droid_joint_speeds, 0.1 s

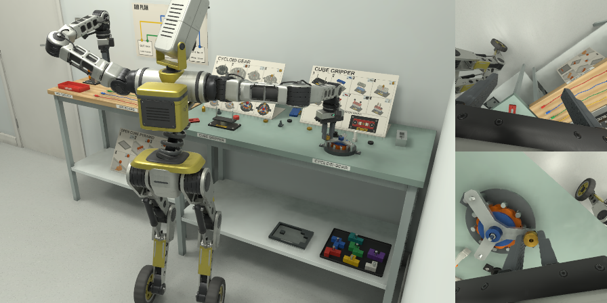R joints 77 110 -88 89 -85 80 124, 228 -631 66, 0 0 -100, -56 83 0, 23. L joints 22 121 -1 107 -55 102 -52, 285 425 317, 0 0 -100, 91 41 0, 110. Torso joints 399. Base. Camera -1472 -601 778, 88 22 -43, 24 -97 0

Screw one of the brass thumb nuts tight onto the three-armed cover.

[-0.18, 0.01, 0.11, 0.00, 0.06, -0.07, 1.98, 1.00, 0.00, 0.00, 0.00, 0.00, 0.00, 0.00, 0.00, 0.00, 0.000, 0.000, 0.000, 0.00]
